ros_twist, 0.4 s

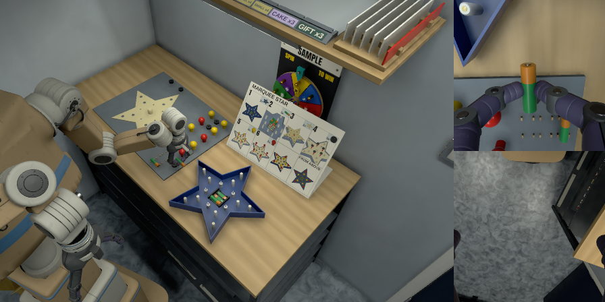R 347 -20 417, 0 0 -100, 0 100 0, 126, tips 0 -74 146, 0 74 147. L 207 527 77, -1 1 -100, -37 -93 0, 7, tips 0 12 145, 0 -12 146. Base. Camera 704 -166 1158, -25 58 -77, 91 41 1

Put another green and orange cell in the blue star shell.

right_twist: {linear: {x: 0.000, y: 0.000, z: 0.000}, angular: {x: 0.00, y: 0.00, z: 0.00}}
right_gripper: {position: 0.126}
right_thumb: {thumb_x: 0.000, thumb_y: 0.000, thumb_z: 0.000}
right_index: {index_x: 0.000, index_y: 0.000, index_z: 0.000}
left_twist: {linear: {x: 0.279, y: -0.048, z: -0.007}, angular: {x: -0.01, y: -0.01, z: 0.03}}
left_gripper: {position: 0.000}
left_thumb: {thumb_x: 0.000, thumb_y: 0.000, thumb_z: 0.000}
left_index: {index_x: 0.000, index_y: 0.000, index_z: 0.000}
cmd_vel: {linear: {x: 0.000, y: 0.000}, angular: {z: 0.000}}
